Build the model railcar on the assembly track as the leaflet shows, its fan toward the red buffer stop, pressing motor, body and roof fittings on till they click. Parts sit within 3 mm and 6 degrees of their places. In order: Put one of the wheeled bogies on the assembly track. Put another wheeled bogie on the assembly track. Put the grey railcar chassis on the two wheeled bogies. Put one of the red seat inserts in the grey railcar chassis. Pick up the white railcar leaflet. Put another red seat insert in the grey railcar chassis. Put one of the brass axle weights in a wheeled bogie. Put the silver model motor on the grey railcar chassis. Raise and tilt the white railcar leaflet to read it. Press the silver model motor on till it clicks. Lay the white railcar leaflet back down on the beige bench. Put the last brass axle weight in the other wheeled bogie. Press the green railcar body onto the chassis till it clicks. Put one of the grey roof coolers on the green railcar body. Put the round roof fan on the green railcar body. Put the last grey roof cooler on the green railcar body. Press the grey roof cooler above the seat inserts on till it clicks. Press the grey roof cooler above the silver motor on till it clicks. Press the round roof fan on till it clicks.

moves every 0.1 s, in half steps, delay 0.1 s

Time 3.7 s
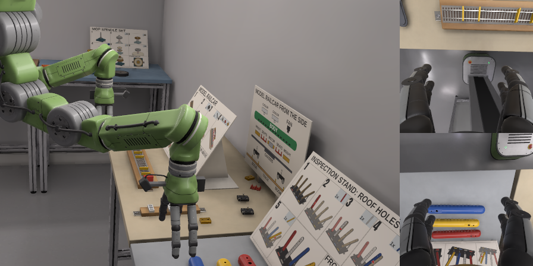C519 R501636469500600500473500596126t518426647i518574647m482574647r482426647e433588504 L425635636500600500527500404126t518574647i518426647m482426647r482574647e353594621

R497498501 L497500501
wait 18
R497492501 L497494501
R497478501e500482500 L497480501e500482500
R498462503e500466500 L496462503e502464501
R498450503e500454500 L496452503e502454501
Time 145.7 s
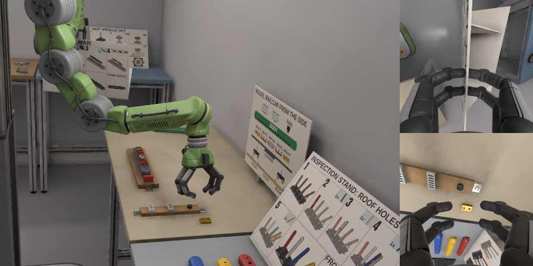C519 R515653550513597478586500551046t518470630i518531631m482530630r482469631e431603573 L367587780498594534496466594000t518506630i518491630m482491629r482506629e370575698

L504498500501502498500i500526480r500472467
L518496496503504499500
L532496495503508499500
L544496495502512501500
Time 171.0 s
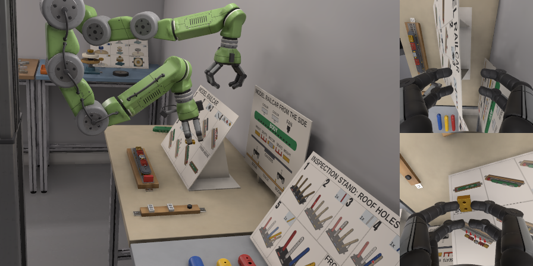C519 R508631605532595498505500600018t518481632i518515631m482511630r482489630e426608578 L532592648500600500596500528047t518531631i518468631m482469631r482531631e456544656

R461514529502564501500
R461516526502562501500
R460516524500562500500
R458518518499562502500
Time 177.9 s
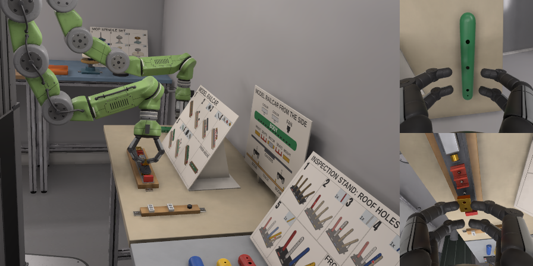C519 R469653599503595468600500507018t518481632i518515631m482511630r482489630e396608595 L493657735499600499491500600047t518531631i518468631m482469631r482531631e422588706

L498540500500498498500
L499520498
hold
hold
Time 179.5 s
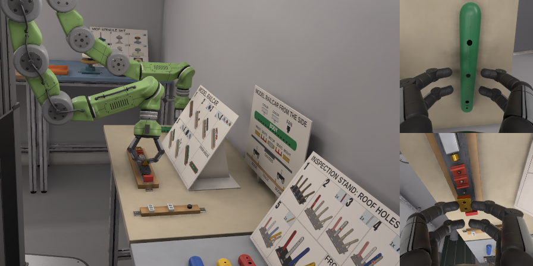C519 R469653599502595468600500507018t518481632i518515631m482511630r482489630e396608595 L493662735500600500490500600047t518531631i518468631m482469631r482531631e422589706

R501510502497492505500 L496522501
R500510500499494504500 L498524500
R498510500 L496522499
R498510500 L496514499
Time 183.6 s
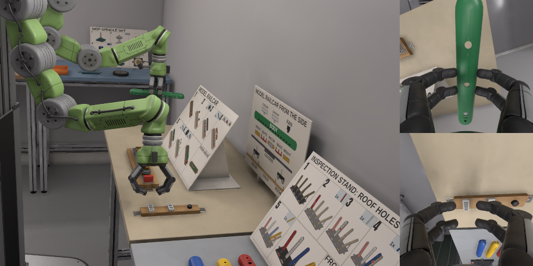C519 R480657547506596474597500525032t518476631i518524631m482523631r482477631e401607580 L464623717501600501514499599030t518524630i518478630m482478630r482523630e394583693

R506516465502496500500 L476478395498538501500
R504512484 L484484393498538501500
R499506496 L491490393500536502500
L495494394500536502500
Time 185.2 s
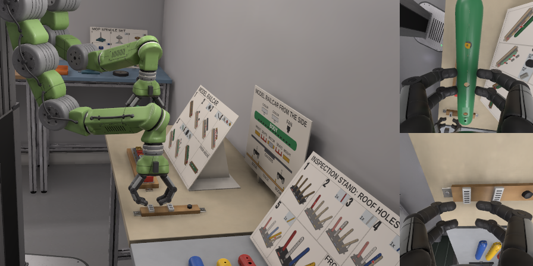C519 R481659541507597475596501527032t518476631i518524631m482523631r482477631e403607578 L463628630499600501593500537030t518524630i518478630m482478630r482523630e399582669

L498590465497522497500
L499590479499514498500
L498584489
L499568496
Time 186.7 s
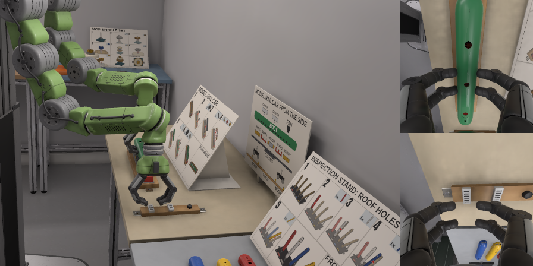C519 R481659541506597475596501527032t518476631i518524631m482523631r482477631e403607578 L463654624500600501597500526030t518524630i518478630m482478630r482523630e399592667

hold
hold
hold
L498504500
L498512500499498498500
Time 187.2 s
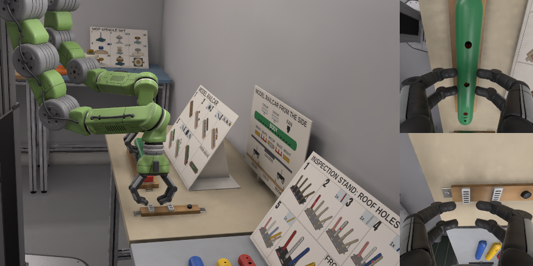C519 R481659542506597475596501527032t518476631i518524631m482523631r482477631e403607578 L463654625500600501597500526030t518524630i518478630m482478630r482523630e399593667

L498516500
L498514501
L498510501
L497508503
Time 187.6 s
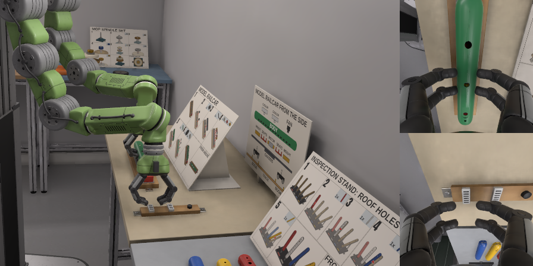C519 R481659542506597475596501527032t518476631i518524631m482523631r482477631e403607578 L464657624501600500596499527030t518524630i518478630m482478630r482523630e399594668

L498504501
hold
hold
hold
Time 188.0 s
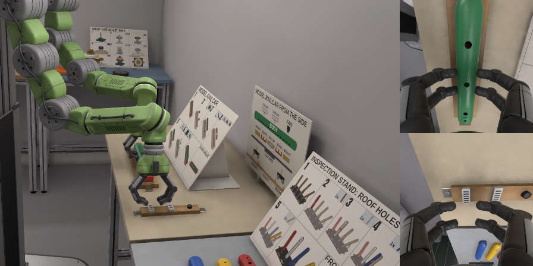C519 R481659542506597475596501527032t518476631i518524631m482523631r482477631e403607578 L463658624501600500596499527030t518524630i518478630m482478630r482523630e399594668

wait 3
R498508501t500502499i500497499m500497499r500502499
R498518501t500507497i500490496m500490496r500509496 L498500501
R498522501499500498500t500502499i500497499m500497499r500503499 L498502501
R500522502t500506498i500491497m500491497r500509497 L498504501
R497520503t500498501i500504502m500504502r500496502 L496502501500502500500
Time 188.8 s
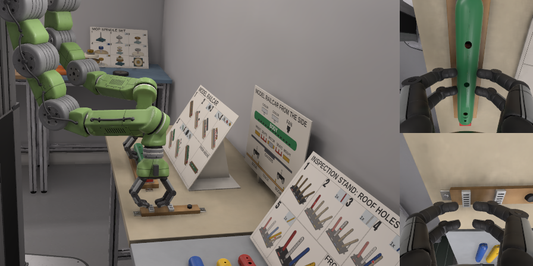C519 R481663542507596475596500527022t518480629i518518629m482518629r482482629e402607578 L463659624501600500596499527030t518524630i518478630m482478630r482523630e399594668

R498514501i500504502r500496502 L496502501
R498506501 L500500502
Rt500499501 L503500503
Ri500502501 L503500505500498500500
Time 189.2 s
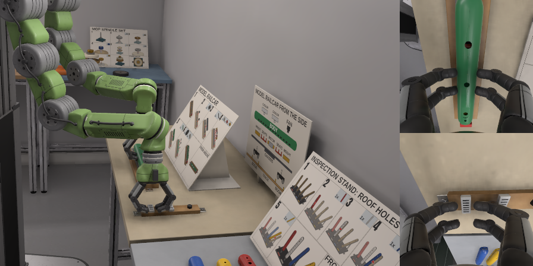C519 R481666542507596474596500527025t518479630i518520630m482521630r482479630e402607579 L463659624501600500597499526030t518524629i518478630m482478630r482523630e399594667

L501500504500496500500
Ri500502501 L495500503
Rt500499501 L493500502
L496500501
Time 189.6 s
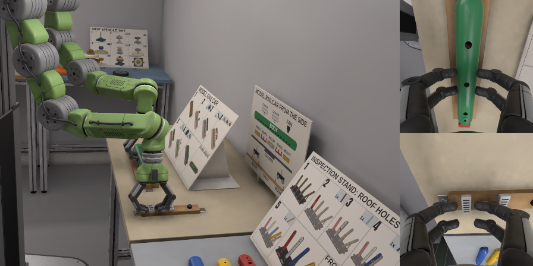C519 R481666542507596475596500527026t518479630i518521630m482521630r482479630e402607578 L463659625501600500596499528030t518524629i518478630m482478630r482523630e399594668

L498502500500502500500
Rt500499501i500502501 L498508500
L498514501
Ri500502501 L498522501t500492497i500513494m500514493r500485492
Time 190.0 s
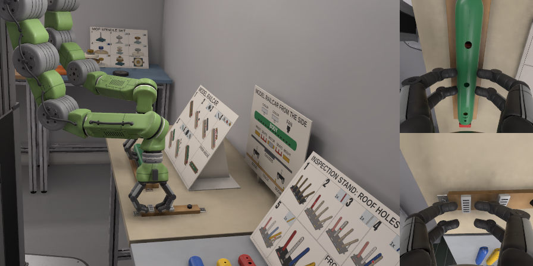C519 R481666542507596475596500527027t518479631i518522630m482521630r482479630e402607579 L463660624501600500596499527030t518524629i518478629m482478630r482523630e399594668

L498528501500500500500t500491496i500515493m500516492r500482491
Ri500501501 L498534501t500489495i500519491m500519490r500480490
L498536501t500486495i500522490m500522489r500477488
L496538501t500485494i500524488m500525487r500475486
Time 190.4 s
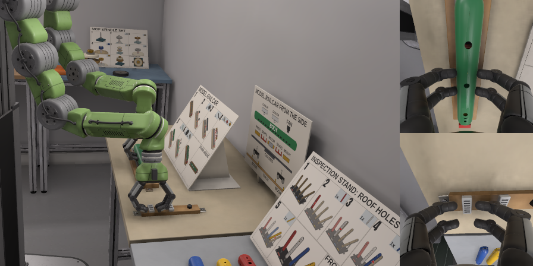C519 R481665542508596474596500527029t518478631i518523631m482521630r482479630e402607579 L464660624502600499596498527031t518524628i518477627m482477628r482523629e399595668

Ri500499500 L496536501t500483493i500527486m500527485r500473484
Rt500501499 L496528501t500482492m500528484r500472483
L496518501i500528485m500529484r500471483
Ri500499500 L496510501t501481491i500529484m500529483r500470482
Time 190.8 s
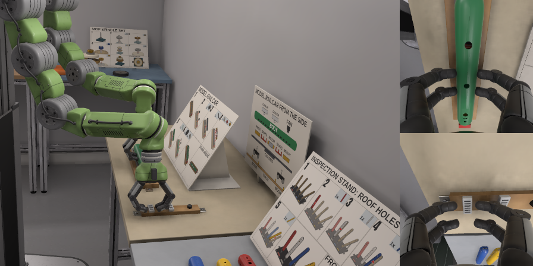C519 R481666542508596474596499527028t518478631i518522631m482521630r482479630e402607579 L464660624502600499596498527031t518524628i518477627m482477628r482523628e399595668

L496504501i500529483m500530482r500470481
L496502501t500480490
hold
R496500499500502500500
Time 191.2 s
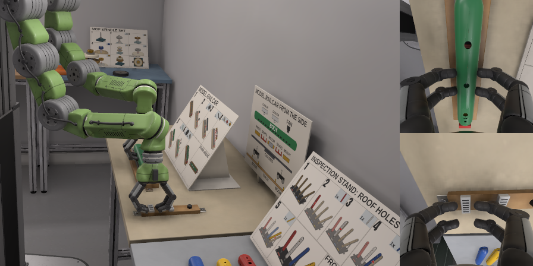C519 R481666542507596475596500527026t518479630i518520630m482521630r482479630e402607578 L464660624501600500596499527030t518524629i518477628m482477629r482523629e399595668

Ri500502501
R498500501
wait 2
Rt500505500i500496500m500495500r500505500 Lt501489495i500517492m500517492r500483492
Lt500500499i500501500m500501500r500499500
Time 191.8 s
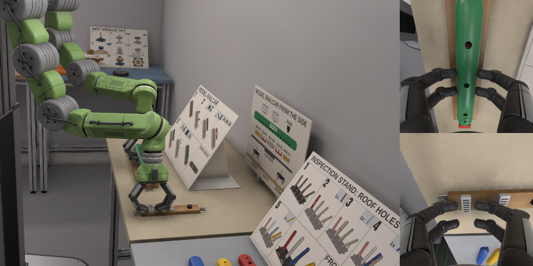C519 R481666542507596475597500526026t518479630i518521630m482521630r482479630e402607578 L464660624501600500596499527030t517524630i518477628m482477629r482523629e399595668

Ri500495500m500495500 Lt500501500i500499500m500499500r500501500
Rt500503500i500496500m500495500r500505500 Lt500502500i500498500m500498500r500501500
Ri500496500m500495500 L498504501t500503501i500497500m500498500r500501500
Rt500502501i500496501r500504500 Lt500503502i500497500m500497500r500502500
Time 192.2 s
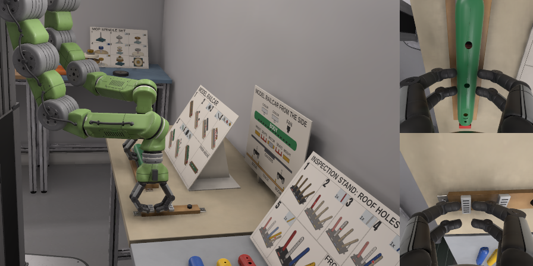C519 R481666542507596475597500526015t518485630i518516630m482514631r482485630e402607578 L463660624501600500596499527034t518526629i518476629m482476629r482525629e399595668

Rt500499500i500499500m500499499r500501499 Lt499504501i500497500m500497500r500503500
Rt500502498i500495497m500495497r500505497 Lt500501499r500503500
Rt500505496i500491494m500491494r500509494 Lt500500499i500498500m500498500
Rt500507496i500490494m500490494r500510494 Lt501500500i500497501m500497501r500503501
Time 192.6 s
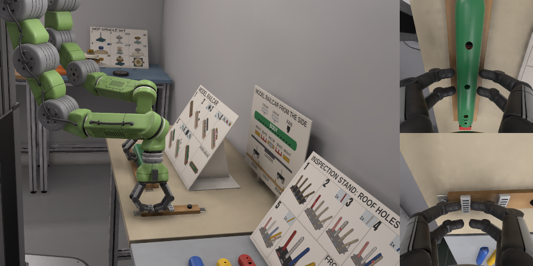C519 R481666542507596475597500526013t518485629i518514629m482510629r482490628e402607579 L463661624501600500596499527040t517529630i518473629m482473629r482528629e399595668

Rt500505499i500492498m500496499r500504499 Lt501501501
Rt500503500i500496500m500500502r500500502 Lt501502501i500497502m500497502
Ri500495499 Li500498501m500498501
Lt500501500
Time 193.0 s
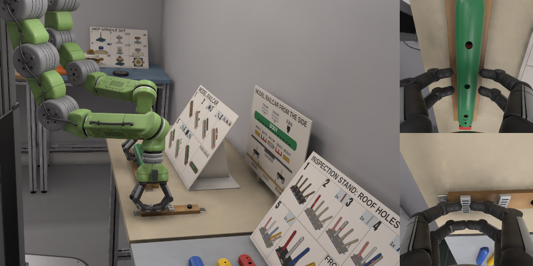C519 R481666542507596475597500526012t518486630i518513630m482507628r482493628e402607579 L463661624501600500596499527045t519530631i518470630m482470631r482530630e399595668

R498492501 L500490502
R497480505i500496498r500499500 L500472502
R495468519m500501500 L499454512
R489466545t500502499 L501440529
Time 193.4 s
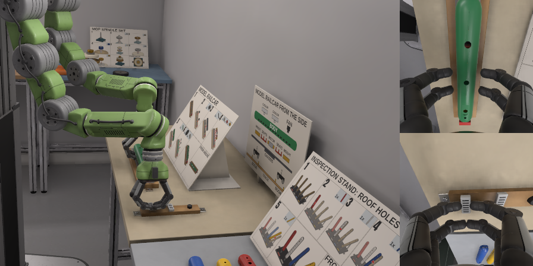C519 R481663543507596475597500526012t518486630i518514630m482507629r482492628e401607579 L464656625501600500596499527045t518531631i518469630m482469631r482530630e398594668

R485468570 L507440555
R478470589t500503498i500495497m500499499r500501499 L511452583
R476472599t500504498i500494497m500497499r500503499 L513472602
R477476604t500505497i500492496m500496498r500504498 L511486610
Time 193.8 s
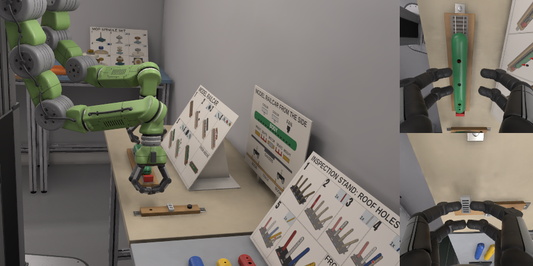C519 R477656560508596474597499526012t518485630i518513630m482507628r482492628e397609584 L466646640501600499596499527045t518531631i518469630m482469631r482530630e396592674

R478478602t500507496i500490495m500495497r500505497 L506494611
R478478600m500495497r500505497 L502498612
R478478600t500508497i500489495m500494498r500506498 L496500610
R478478602t500507497m500495498r500505498 L492498609
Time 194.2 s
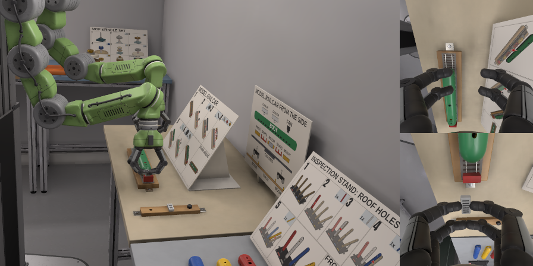C519 R473652581508596474597499526011t518486630i518513630m482506628r482494627e393609589 L467645663501600499596499527045t518531631i518469630m482469631r482530630e391592681

R476478601i500490495r500505498 L490500611
R478476602t500505498i500491496m500497499r500503499 L488500610
R478478602t500504499i500493497m500499500r500501500 L486500610
R478480600t500503499i500494498m500500501r500500501 L486498608
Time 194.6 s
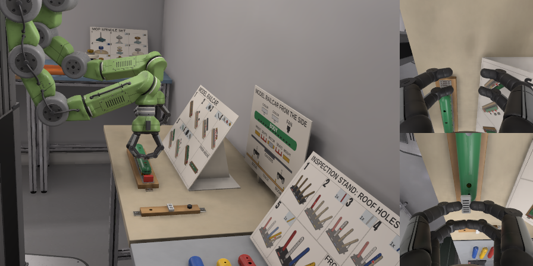C519 R468647602508596474597499526011t518486631i518513630m482506629r482493628e394608594 L465645686501600499596499527045t518531631i518469630m482469631r482530630e388591686

R480484592i500496498m500501500r500499500 L486500602
R483490580t500503498m500501500r500499500 L487500589
R486500556t500502499i500497499 L489500571
R491512529m500501501r500499501 L492500550
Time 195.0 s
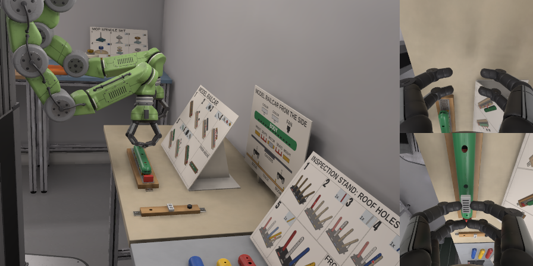C519 R465645619507596474597500526012t518486631i518514631m482507629r482492629e396607599 L463645705501600499596499527045t518531631i518469630m482469631r482530630e387591689

R496516509 L495498530
Rr500499501
Rt500502499i500497499m500501500
Rr500499500
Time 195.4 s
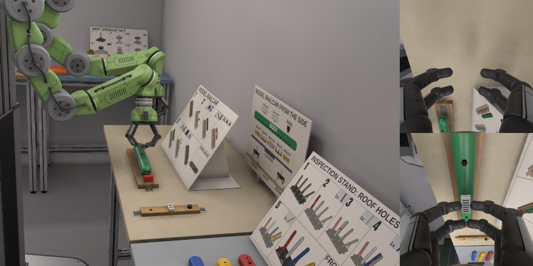C519 R465647621507596474597500526012t518486631i518514631m482508630r482491630e396607600 L462645709501600500596499527045t518531631i518469630m482469631r482530630e387590689

Rm500501500
hold
Ri500496498m500499500r500501500
Rt500503498i500495497m500498499r500502499
hold
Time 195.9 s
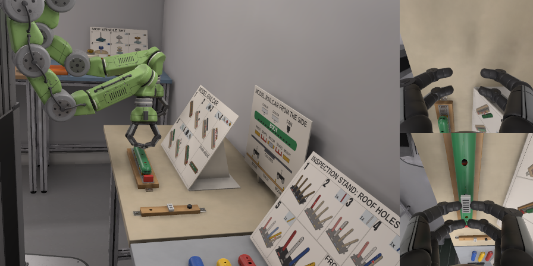C519 R465647621507596474597500526012t518486631i518514631m482508630r482491630e395607600 L462645709501600500596499527045t518531631i518469630m482469631r482530630e387591689

Ri500495498
hold
R497500495 L499498496
hold
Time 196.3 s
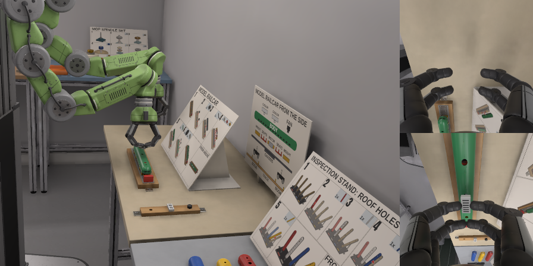C519 R465647620507596474597500526012t518486631i518514631m482507629r482492629e395607599 L462645709501600500596499527045t518531631i518469630m482469631r482530630e387591689

hold
hold
R499506498500500502500
R499512496497502503500
R499516496497502503500
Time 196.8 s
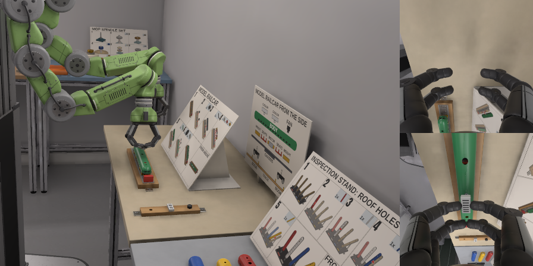C519 R464649620506596474597501526012t518486631i518514631m482507629r482492629e396607600 L462645709501600500596499527045t518531631i518469630m482469631r482530630e387591689

R499516498499500504500
R497514497
R497512497
R498510500500500500500
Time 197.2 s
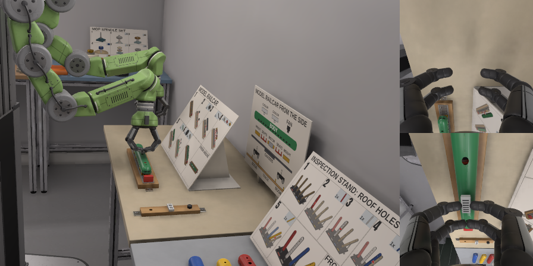C519 R464652619504596473597504526012t518486631i518514631m482507629r482492629e396608600 L462645709501600500596499527045t518531631i518469630m482469631r482530630e387591689

R498508500
R498508500
R499508498
hold
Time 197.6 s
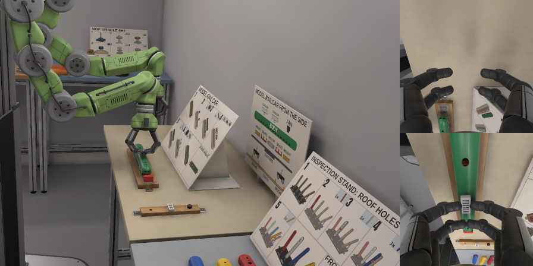C519 R464654620504596473597504525012t518486631i518514631m482507629r482492629e396608600 L462645709501600500596499527045t518531631i518469630m482469631r482530630e387591689

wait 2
Rt500504498m500499499r500501499
Ri500494498m500498499r500502499
Rt500505498
Ri500493498m500497499r500503499
hold
Rt500503498i500495498m500498499r500501499
Rt500501500i500498500m500500499r500500499
Rt500499500i500501500m500501500r500499500
Rt500499500m500502500r500499500
Rt500498500i500502500m500502500r500498500
Rt500497500i500502500m500503500r500497500
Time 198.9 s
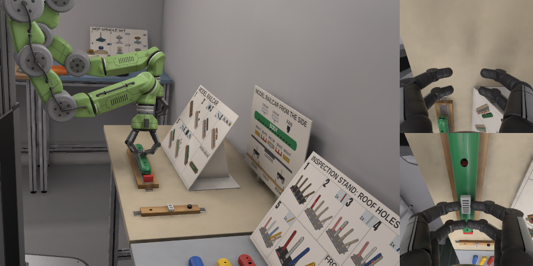C519 R465654620504596473597504526014t518484631i518515630m482508629r482492629e396608599 L462645709501600500596499527045t518531631i518469630m482469631r482530630e388591689

Rt500495500i500506500m500508501r500492501
Rt500495500i500507500m500511501r500489501
Rt500497500i500504500m500510501r500491501
Rt500499500m500506501
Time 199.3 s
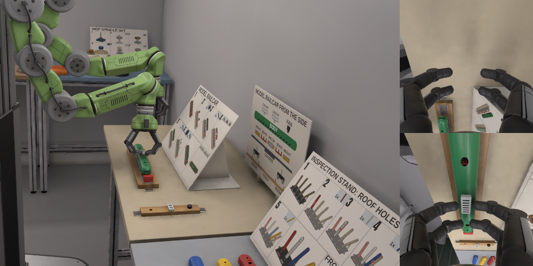C519 R465654619504596473597504525026t518479631i518521630m482517630r482483629e396608599 L462645709501600500596499527045t518531631i518469630m482469631r482530630e387591689

Rr500497501
R498500500
R498496500
R499482498
R502468490
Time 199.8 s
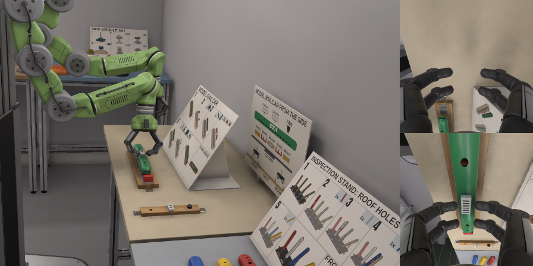C519 R464654620503596473597504525027t518478631i518521630m482520630r482479630e396608600 L462645709501600500596499527045t518531631i518469630m482469631r482530630e387591689

R515466471
R531470448
R546484427
R553496416500500498500
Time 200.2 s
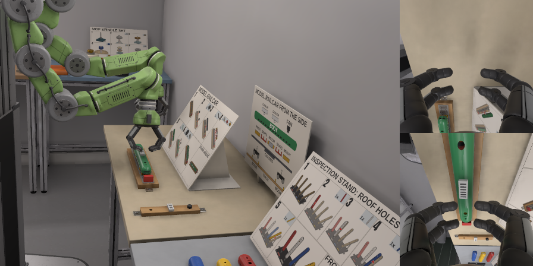C519 R469647612504596473597503526027t518479631i518521630m482520630r482479630e400606598 L462645709501600500596499527045t518531631i518469630m482469631r482530630e387591689

R554506412
R555510410
R555512410 L496498499
R554512412
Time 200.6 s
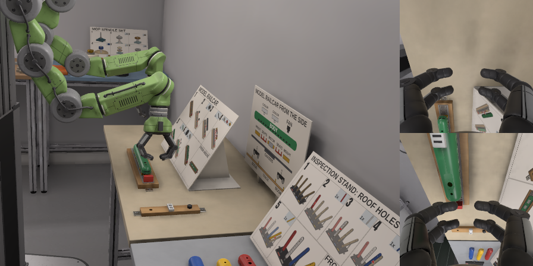C519 R481649594504596474597503525027t518479631i518521630m482520630r482479630e406605593 L462645709501600500596499527045t518531631i518469630m482469631r482530630e387591689

R554514412501500496500
R556512413
R556514413
R556512413499498496500
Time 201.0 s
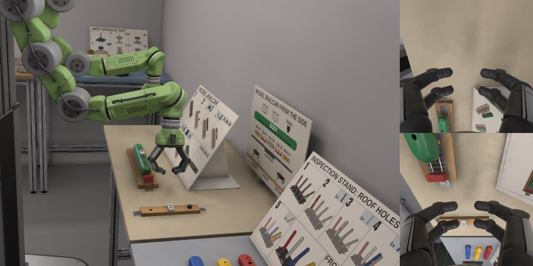C519 R493652575504597474597502525027t518479631i518521630m482520630r482479630e415601587 L462645709501600500596499527045t518531631i518469630m482469631r482530630e387591689

R554514412
R553514416
R547514425501500496500
R538514437
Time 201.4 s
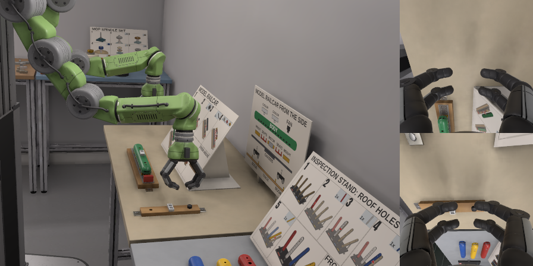C519 R505656557505596474597502526027t518479631i518521630m482520630r482479630e425594581 L462645709501600500596499527045t518531631i518469630m482469631r482530630e387591689

R524516459
R513516479
R504510493
R500502498
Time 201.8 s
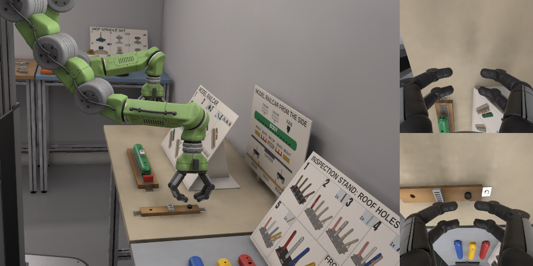C519 R510659549506597475597501526027t518479631i518521630m482520630r482479630e430590577 L462645708501600500596499527045t518531631i518469630m482469631r482530630e387591689

hold
hold
hold
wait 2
R499498504
